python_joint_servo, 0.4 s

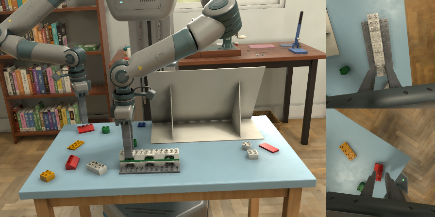R joints 36 50 -89 131 -143 83 141, 306 -218 50, 0 0 -100, -84 -54 0, 30. L joints 68 17 -105 84 69 -68 -8, 572 48 57, 0 0 -100, 99 15 0, 31. Torso joints 844. Base. Camera 1476 336 557, -92 -17 -36, -17 98 -5
right.servo_j([0.632, 0.867, -1.557, 2.282, -2.500, 1.452, 2.469])
right.gripper.move(0.030)
left.servo_j([1.186, 0.301, -1.827, 1.474, 1.212, -1.182, -0.132])
left.gripper.move(0.031)
torso.move(0.844)
base.move(0.000, 0.000, 0.000)

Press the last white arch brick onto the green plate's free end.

right.servo_j([0.617, 0.855, -1.561, 2.242, -2.515, 1.425, 2.457])
right.gripper.move(0.018)
left.servo_j([1.192, 0.298, -1.840, 1.469, 1.220, -1.172, -0.122])
left.gripper.move(0.046)
